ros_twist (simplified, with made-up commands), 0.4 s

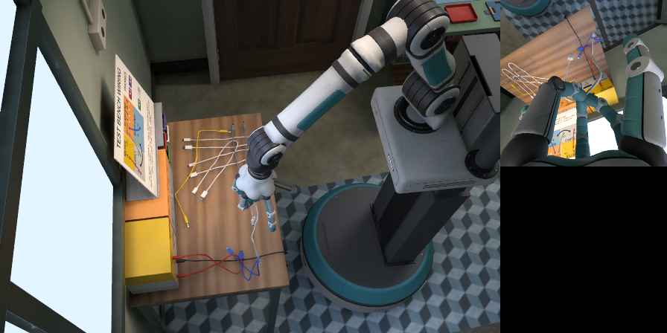R 571 213 1178, 15 6 -99, 97 20 16, 0, tips 0 -7 134, 89 -29 145, 5 4 134, -6 3 134, -100 -32 140. Base. Camera 628 781 2360, -5 -49 -87, -99 11 0

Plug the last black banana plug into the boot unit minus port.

twist: {linear: {x: 0.028, y: -0.122, z: 0.007}, angular: {x: -0.03, y: -0.02, z: 0.00}}
gripper: {position: 0.001}
thumb: {thumb_x: 0.000, thumb_y: 0.000, thumb_z: 0.000}
index: {index_x: 0.000, index_y: 0.000, index_z: 0.000}
middle: {middle_x: 0.000, middle_y: 0.000, middle_z: 0.000}
ring: {ring_x: 0.000, ring_y: 0.000, ring_z: 0.000}
little: {little_x: 0.000, little_y: 0.000, little_z: 0.000}
cmd_vel: {linear: {x: 0.000, y: 0.000}, angular: {z: 0.000}}
